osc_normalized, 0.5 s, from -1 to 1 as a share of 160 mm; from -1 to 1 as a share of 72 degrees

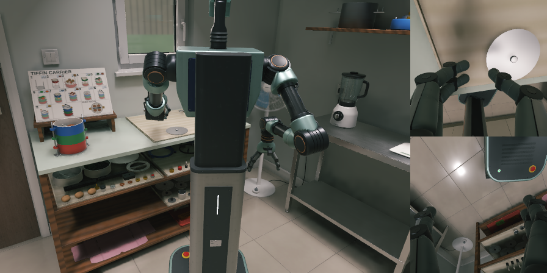R 162 -268 794, 0 0 -100, 0 100 0, 126, tips 0 -75 146, 12 74 147, -12 74 147. L 591 270 914, 3 -5 -100, 32 -94 6, 28, tips 0 23 146, 12 -22 147, -12 -22 147. Base. Camera -1060 124 1465, 92 -7 -38, -6 -100 3

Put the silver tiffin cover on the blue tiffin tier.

[0.000, -0.004, -0.001, 0.002, 0.000, 0.000, -1.00, 0.000, 0.000, 0.000, 0.000, 0.000, 0.000, 0.000, 0.000, 0.000, 0.154, -0.564, -0.167, 0.036, 0.016, -0.113, 0.56, 0.000, 0.000, 0.000, 0.000, 0.000, 0.000, 0.000, 0.000, 0.000, 0.000, 0.000, 0.000]
